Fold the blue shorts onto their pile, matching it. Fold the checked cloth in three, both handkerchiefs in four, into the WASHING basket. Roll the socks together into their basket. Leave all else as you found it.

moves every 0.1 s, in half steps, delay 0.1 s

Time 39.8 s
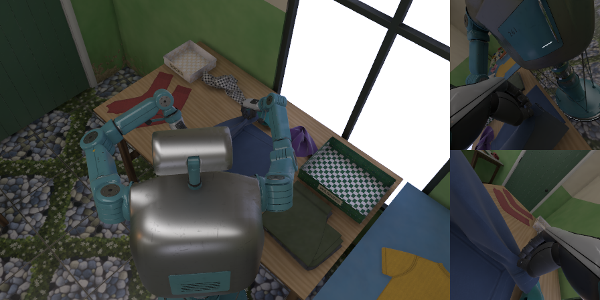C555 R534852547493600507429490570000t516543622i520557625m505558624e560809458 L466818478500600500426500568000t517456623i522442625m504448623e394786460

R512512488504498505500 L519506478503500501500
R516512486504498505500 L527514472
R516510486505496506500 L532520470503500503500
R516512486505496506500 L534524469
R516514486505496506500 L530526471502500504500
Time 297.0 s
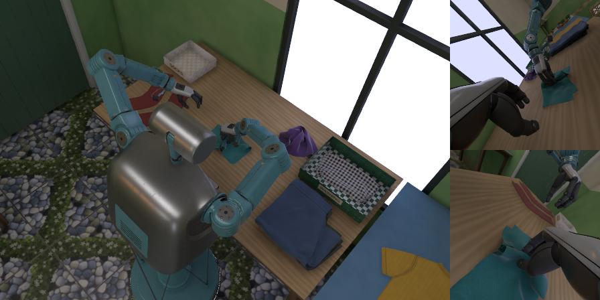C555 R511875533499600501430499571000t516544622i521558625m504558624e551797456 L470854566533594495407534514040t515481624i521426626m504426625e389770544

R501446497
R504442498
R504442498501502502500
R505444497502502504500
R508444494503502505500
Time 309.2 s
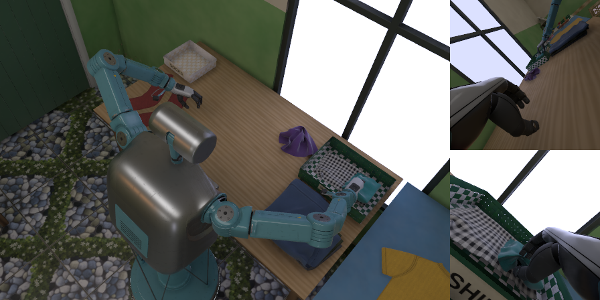C555 R644872465528592527565461565024t515527624i521566626m504567626e579799387 L470854566533594495407534514040t515481624i521426626m504426625e389771544

R491490489489500509500t500497500i500503500m500502500e499466507
R491488489492500510500e497468503
R494484492493500508500e497476499
R497478497495498504500e497482493
R495470498497496503500e496484486
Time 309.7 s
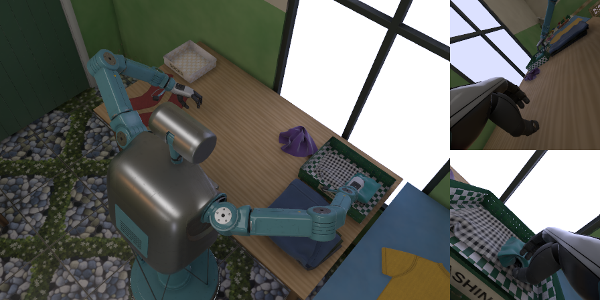C555 R642869462521596520568471567029t515525624i521569626m504569626e579791388 L470854566533594495407534514040t515481624i521426626m504426625e389770544

R495462498497496503500e495480485
R496458500e494476487
R494460501496496502500t500499500i500501500m500501500e494480487
R492458502498494501500e495480485
R490460502499492503500t500498500i500502500m500502500e495486485
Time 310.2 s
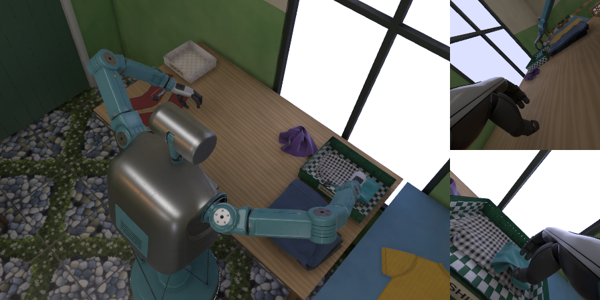C555 R640858462518596519566474571031t515524624i521570626m504569626e577785384 L470854566533594495407534514040t515481624i521426626m504426625e389770544

R485462505500490500500e494490483
R481460511500488500500t500498500i500502500m500502500e495496480
R474460516500488500500e495500480
R470460521500488500500t500498500i500502500m500502500e499506483
R467460524500490500500e498504486
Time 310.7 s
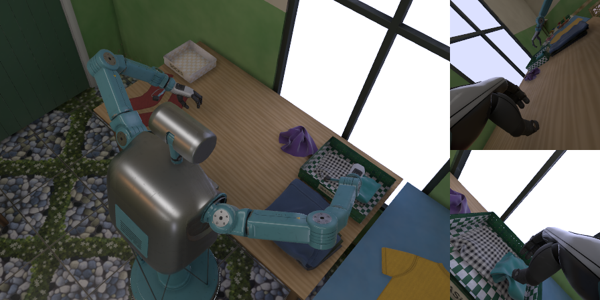C555 R635848464516597520559474576035t515522624i521572626m504572626e576784380 L470854566534594495407534514040t515481624i521426626m504426625e389771544

R463460526500490500500t500498500i500502500m500502500e499506489
R462462528500490500500e502512490
R466464527499490503500t500498500e502512495
R472470521501492502500e502504499
R477478517500494500500
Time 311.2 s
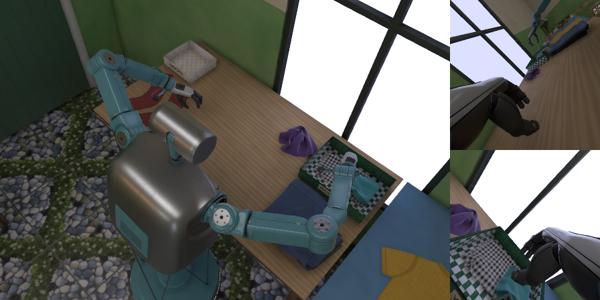C555 R626838471514597521552475582039t515520624i521574626m504574626e576786377 L470854566533594495407534514040t515481624i521426626m504426625e389771544

R486488509
hold
hold
hold
R489504509503504501500t501500500 L509500500
R474506521503510501500t501501500i500499500m500499500e503510505 L520500500500498500500e506502504
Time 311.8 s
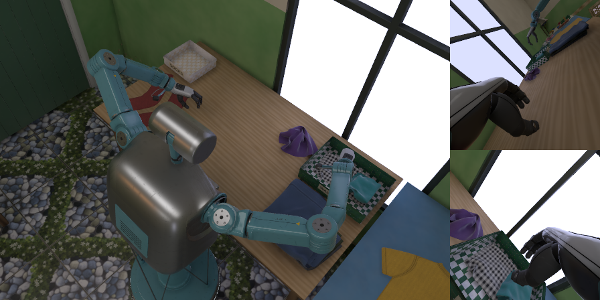C555 R623836474514597522551474582040t515519624i521574626m504574626e576785377 L471854566533594495407534514040t515481624i521426626m504426625e389771545

R461510531503518501500 L530500499501494502500
R453514537505524502500 L537500498499494503500
R448514544507526501500t500501500i500499500 L543498498499494503500
R444516546508528503500t500502500i500498500m500499500 L545500497501492502500
R444514546508528503500t500504499i500497499m500498499 L545500497502492504500
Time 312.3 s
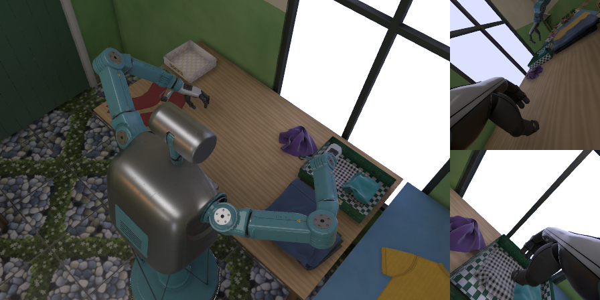C555 R610839484517596523568472568037t515521624i521573626m504573626e578788384 L481854566532595497406532508040t515481624i521426626m504426625e395771547

R446514545508528503500t500502500i500498500m500498500 L543500498502492504500
R449516543508530503500t500503500i500497500m500498500e505498564 L543500498501492502500
R452518540508530503500t500506499i500495499m500497499 L541500499499492503500
R457516535507528501500t500501500i500499500m500499500 L539500499499492503500
R460518532505528502500t500505499i500496499m500497499 L539500498501492502500
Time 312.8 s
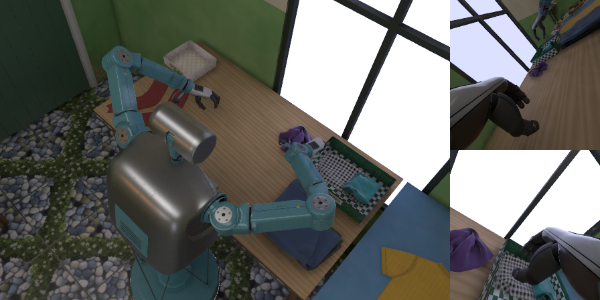C555 R597843495522594525583469546027t516526624i521567625m504569625e579789400 L492854566528596499404528501040t515481624i521426626m504426625e404770549

R465520529507528506500t500498501i500502501m500500501 L536498497501492502500
R471518527510526507500 L531498497501492502500
R476518524513524509500 L531500497501494502500
R477518522516522510500e493514538 L531500497501494502500
R479518521518522510500 L530502497501494502500
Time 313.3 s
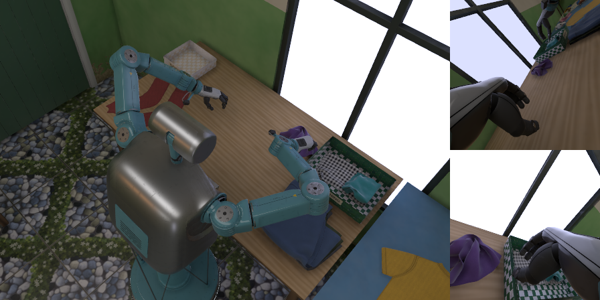C555 R590848502521593530594472521030t515524625i521569626m504569626e578793414 L501854565526597501404526495040t515481624i521426626m504426625e410771551

R480516518518522510500 L528502498501494502500
R480516518517520512500 L526502499
R482516517517520512500 L526502499498496501500
R483518516516522510500 L525504497499494503500
R483518516518522510500t500501500 L525504497501494502500
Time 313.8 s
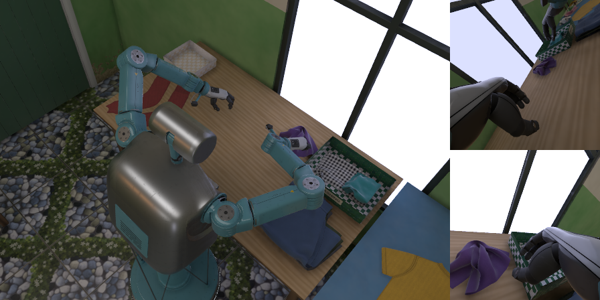C555 R585852506519590539598479501030t515524625i521569626m504569626e576797420 L508854565525597502404525491040t515481624i521426626m504426625e415772552

R483518515518520510500 L523504498501494502500
R485518516517520512500e490518522 L523504498498494501500
R487520515517522512500e490518522 L524506495498496501500
R485524516516522510500e489524523 L524506495501496502500
R485524516516522510500e488528521 L523506498501494502500
